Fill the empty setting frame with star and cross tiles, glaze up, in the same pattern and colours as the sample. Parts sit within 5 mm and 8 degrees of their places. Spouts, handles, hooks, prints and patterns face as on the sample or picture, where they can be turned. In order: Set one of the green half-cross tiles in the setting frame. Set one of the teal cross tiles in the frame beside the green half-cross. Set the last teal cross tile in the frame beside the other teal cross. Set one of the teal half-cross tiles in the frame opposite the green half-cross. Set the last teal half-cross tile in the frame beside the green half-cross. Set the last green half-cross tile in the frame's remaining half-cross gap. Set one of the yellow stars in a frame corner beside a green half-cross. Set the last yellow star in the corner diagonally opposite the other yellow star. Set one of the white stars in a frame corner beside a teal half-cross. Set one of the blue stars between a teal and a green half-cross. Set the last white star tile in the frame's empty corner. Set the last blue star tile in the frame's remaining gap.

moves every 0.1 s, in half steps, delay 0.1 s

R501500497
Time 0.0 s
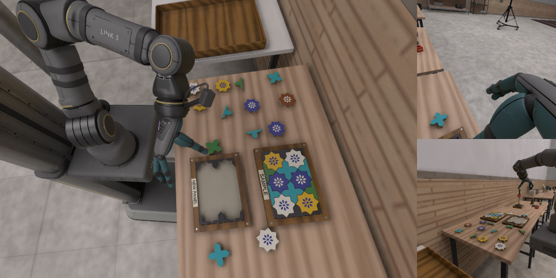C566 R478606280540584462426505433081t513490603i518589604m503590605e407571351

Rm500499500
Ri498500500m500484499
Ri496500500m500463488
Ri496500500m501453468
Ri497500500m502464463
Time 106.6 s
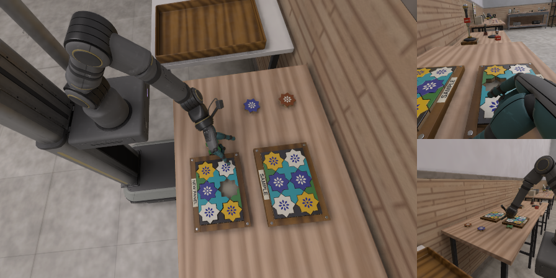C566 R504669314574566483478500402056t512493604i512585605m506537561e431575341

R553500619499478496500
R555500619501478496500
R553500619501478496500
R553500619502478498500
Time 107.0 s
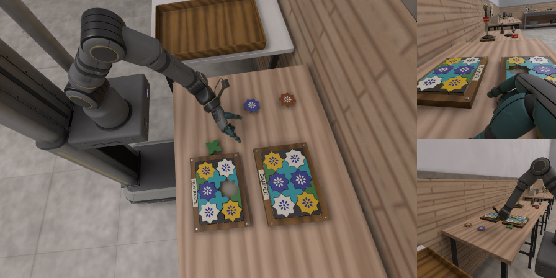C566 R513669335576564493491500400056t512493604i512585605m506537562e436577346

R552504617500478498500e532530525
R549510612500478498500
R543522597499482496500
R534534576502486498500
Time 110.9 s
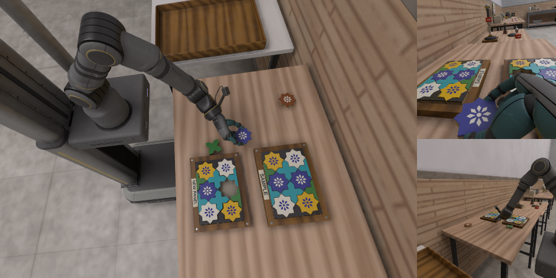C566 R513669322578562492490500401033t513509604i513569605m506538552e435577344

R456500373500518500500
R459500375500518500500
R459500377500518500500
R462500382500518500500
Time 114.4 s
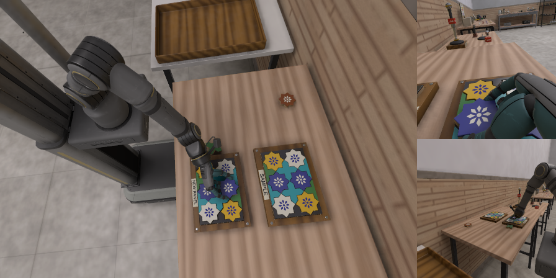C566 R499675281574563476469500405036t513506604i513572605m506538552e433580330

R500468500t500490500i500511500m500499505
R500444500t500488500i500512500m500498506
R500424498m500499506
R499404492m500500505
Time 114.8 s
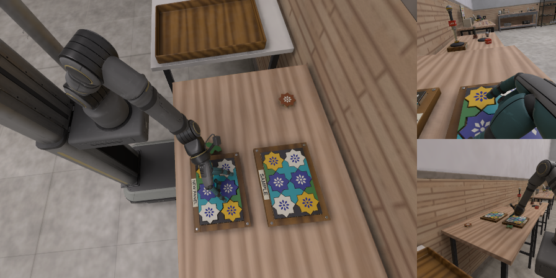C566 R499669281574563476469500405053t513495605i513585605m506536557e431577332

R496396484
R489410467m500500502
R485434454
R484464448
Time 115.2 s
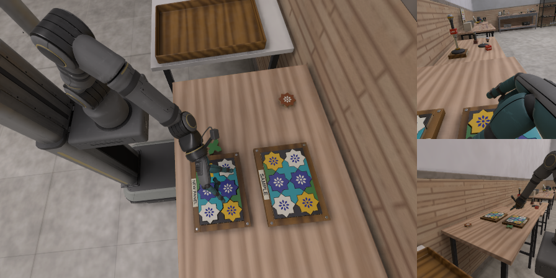C566 R498653278574563476469500405055t513493604i513584606m506536562e422569337

R487484453
R491496469
hold
hold
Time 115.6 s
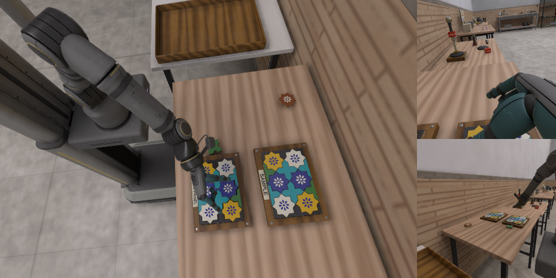C566 R496650271574563476469500405055t513493604i513584606m506536562e419568336

hold
hold
hold
hold
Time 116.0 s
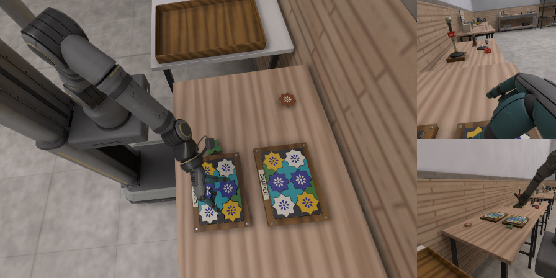C566 R496650271574563476469500405055t513493604i513584605m506536562e419568336

hold
hold
hold
hold
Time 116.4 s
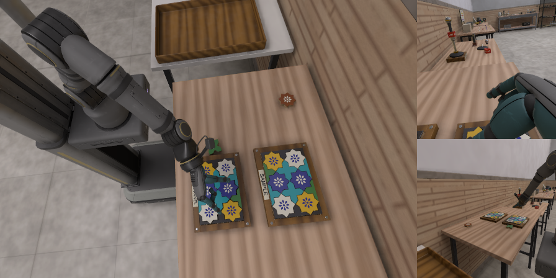C566 R496650271574563476469500405055t513493604i513584605m506536562e419568336

done
